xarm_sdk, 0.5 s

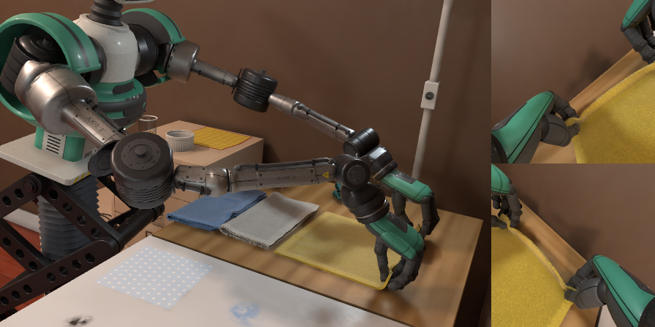R 734 -151 203, -3 11 -99, 100 1 -3, 0, tips 15 35 126, 19 52 126, 4 48 126, -13 47 122, -28 49 109. L 778 45 203, 25 -8 -96, -91 31 -27, 0, tips 15 -42 123, 20 -58 125, 4 -55 123, -13 -53 122, -28 -55 109. Base. Camera 676 -990 670, -24 91 -33, 96 28 7
right.set_servo_cartesian([734.0, -151.5, 202.7, -178.5, -6.3, 90.7])
right.set_gripper_position(0)
right.move_thumb(14.9, 35.0, 125.6)
right.move_index(19.5, 51.9, 126.0)
right.move_middle(4.1, 48.2, 126.1)
right.move_ring(-12.7, 47.3, 121.5)
right.move_little(-27.9, 48.8, 109.3)
left.set_servo_cartesian([778.5, 45.3, 203.1, -164.6, 0.4, -108.4])
left.set_gripper_position(0)
left.move_thumb(14.8, -42.2, 122.6)
left.move_index(20.3, -57.8, 124.9)
left.move_middle(4.1, -54.7, 123.3)
left.move_ring(-12.6, -52.5, 121.8)
left.move_little(-28.0, -54.8, 109.3)
base.move(0.0, 0.0, 0.0)

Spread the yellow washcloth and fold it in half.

right.set_servo_cartesian([711.7, -145.4, 231.7, -181.7, -7.1, 90.4])
right.move_thumb(17.3, 61.3, 115.5)
right.move_index(19.6, 37.4, 120.2)
right.move_middle(5.1, 40.7, 122.0)
right.move_ring(-12.7, 47.2, 121.5)
right.move_little(-27.8, 49.6, 109.2)
left.set_servo_cartesian([760.7, 50.9, 228.5, -164.2, 0.6, -109.6])
left.move_thumb(17.2, -57.7, 115.9)
left.move_index(19.9, -46.9, 120.9)
left.move_middle(4.3, -52.4, 122.4)
left.move_ring(-12.6, -53.2, 121.8)
left.move_little(-27.9, -54.8, 109.3)
base.move(0.1, 0.0, 0.0)
